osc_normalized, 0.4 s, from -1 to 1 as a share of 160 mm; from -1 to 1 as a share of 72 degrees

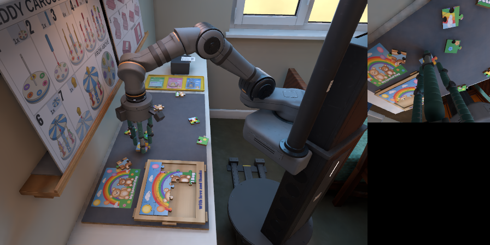R 298 537 44, 0 0 -100, 91 -41 0, 46. Base. Camera -301 779 633, 64 -46 -61, -58 -82 1

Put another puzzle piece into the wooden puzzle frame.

[-0.018, 0.002, 0.010, -0.001, 0.000, -0.028, 0.43, 0.000, 0.000, 0.000]
